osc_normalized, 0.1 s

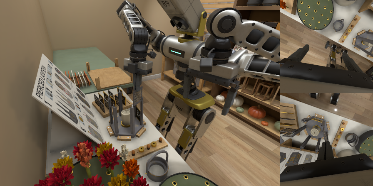R 381 77 252, 7 4 -100, -46 89 0, 2. L 306 352 311, 0 1 -100, 22 -98 -1, 110. Base. Camera 654 588 546, -43 -76 -48, -87 49 0

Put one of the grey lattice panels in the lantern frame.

[0.005, 0.005, -0.012, -0.013, 0.019, -0.001, 1.00, 0.000, 0.000, 0.000, 0.000, 0.000, 0.000, -1.00, 0.000, 0.000, 0.000]
